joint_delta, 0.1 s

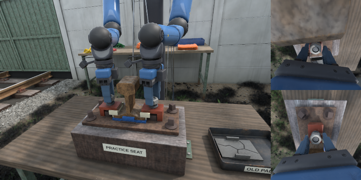R joints -16 27 69 0 -96 -86, 575 -75 226, 0 -1 -100, -98 -21 1, 47. L joints -13 25 71 0 -97 86, 572 102 225, -1 0 -100, -96 30 1, 47. Torso joints 820. Base. Camera 1072 192 486, -87 -27 -40, -27 96 -7

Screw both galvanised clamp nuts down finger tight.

R501499502501501215500 L500499502501501788500 B500500500
